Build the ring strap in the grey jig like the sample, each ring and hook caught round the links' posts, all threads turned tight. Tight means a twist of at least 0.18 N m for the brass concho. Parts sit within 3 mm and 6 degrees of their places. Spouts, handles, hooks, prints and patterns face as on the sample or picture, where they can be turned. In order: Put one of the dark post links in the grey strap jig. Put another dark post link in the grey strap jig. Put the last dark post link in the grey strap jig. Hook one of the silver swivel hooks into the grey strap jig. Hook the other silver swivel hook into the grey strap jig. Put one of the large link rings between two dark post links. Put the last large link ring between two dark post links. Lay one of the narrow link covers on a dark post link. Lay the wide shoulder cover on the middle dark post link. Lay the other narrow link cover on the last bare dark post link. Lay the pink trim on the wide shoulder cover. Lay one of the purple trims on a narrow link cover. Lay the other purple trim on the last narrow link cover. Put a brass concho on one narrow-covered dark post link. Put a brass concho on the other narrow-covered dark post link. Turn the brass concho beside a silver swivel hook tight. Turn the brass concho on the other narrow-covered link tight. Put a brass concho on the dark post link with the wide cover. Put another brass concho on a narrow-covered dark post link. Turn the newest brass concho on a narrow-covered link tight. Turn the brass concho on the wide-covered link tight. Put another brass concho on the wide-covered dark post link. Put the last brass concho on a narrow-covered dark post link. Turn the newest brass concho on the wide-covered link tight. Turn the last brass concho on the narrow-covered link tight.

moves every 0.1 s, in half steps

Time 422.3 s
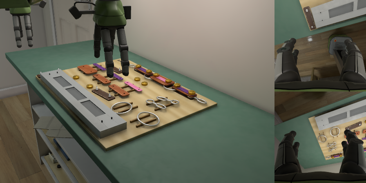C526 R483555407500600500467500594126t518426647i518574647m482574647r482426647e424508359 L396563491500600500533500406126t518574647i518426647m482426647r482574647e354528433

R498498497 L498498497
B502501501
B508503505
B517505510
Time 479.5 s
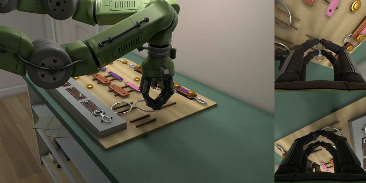C526 R514592424500600500402500481000t519495646i518507646m482506646r482492646e448550390 L519591455500600500549500587001t519507646i518490647m482490647r482510647e441527458

R432484535500530500500 L402490541500512500500
R422496539500534500500 L388500545499512503500
R423498540500534500500 L388500545499514503500
R425500539501534502500 L388502545499514503500
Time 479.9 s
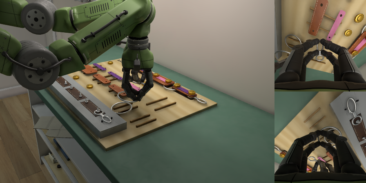C526 R501590430501600500400501500000t519495646i518507646m482506646r482492646e440552388 L501590462501600500555500583001t519507646i518490647m482490647r482510647e421539462

R425500539501534502500 L391502546501514502500
R422500539499536503500 L389502547501514502500
R422498539499536503500 L389500547499512503500
R422498539501534502500 L388502545501512504500
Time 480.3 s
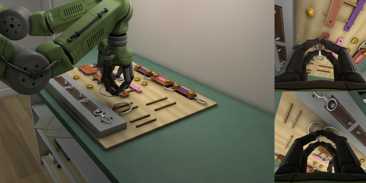C526 R484590440500600500404500529000t519495646i518507646m482506646r482492646e435554386 L476590473502600499564499577001t519507646i518490647m482490647r482510647e400544464

R425500539500534500500 L390502544502514503500
R425500539500534500500 L390502544501514502500
R424500538501534502500 L389502547501514502500
R422498539501534502500 L389502547499514503500e417506485
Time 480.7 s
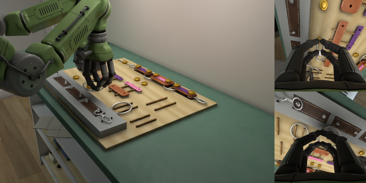C526 R470590447501600500412501548000t519495646i518507646m482506646r482492646e432555386 L456589481502600500570499571001t519507646i518490647m482490647r482510647e380544463

R424498538501536502500 L390502544499514503500e422508478
R424500538501536502500 L390504544502514503500e426508471
R424500538501534502500e499500506 L390504544502512503500e433502463
R430500536501532502500e497496507 L396504543501512502500e447502459
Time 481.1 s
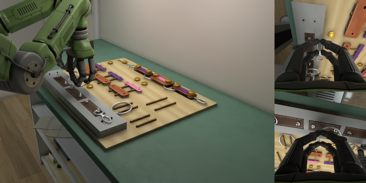C526 R454590455500600500427501569000t519495646i518507646m482506646r482492646e431555387 L434590490501600500577499564001t519507646i518490647m482490647r482510647e364546457

R438500530501528502500 L408504536501512502500
R458502519501520502500 L437506524
R476502511500512500500 L463504513501504504500
L485502506
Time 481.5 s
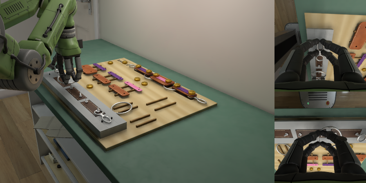C526 R443590460500600500441501581000t519495646i518507646m482506646r482492646e431555390 L417590497501600500581499559001t519507646i518490647m482490647r482510647e358545450

R498498501501502502500
hold
hold
R499500498
hold
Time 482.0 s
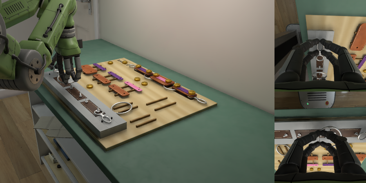C526 R443590461500600500442500581000t519495646i518507646m482506646r482492646e431555390 L417591497500600500581500559001t519507646i518490647m482490647r482510647e358545450

hold
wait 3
R502500496 L503500498
L503502498
hold
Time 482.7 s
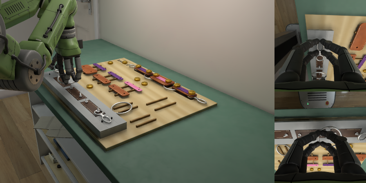C526 R443590460500600500441500581000t519495646i518507646m482506646r482492646e431555390 L417591497500600500581500559001t519507646i518490647m482490647r482510647e359545450

hold
hold
R500506500495500496500 L499504498
R498512501490500492500 L499512498
